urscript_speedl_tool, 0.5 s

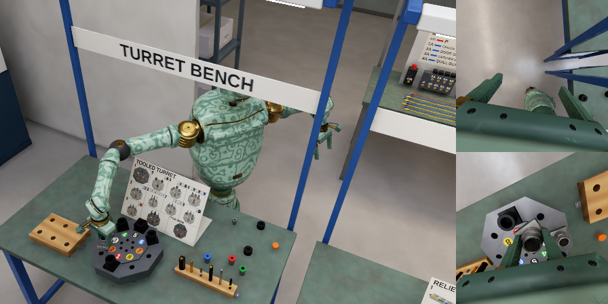R -418 1320 1022, -2 100 1, -83 -2 55, 40. L 557 1181 1513, 25 94 -21, -67 1 -74, 110. Base. Camera 1511, 4 63 78, 100 -7 0

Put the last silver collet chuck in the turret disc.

speedl(in_tool([-0.020, -0.136, -0.053, 0.00, 0.01, -0.56]), a=5) # right
rq_move(186) # right
speedl(in_tool([0.000, 0.000, 0.000, 0.00, 0.00, 0.00]), a=5) # left
rq_move(0) # left
set_base([0.000, 0.000, 0.000])
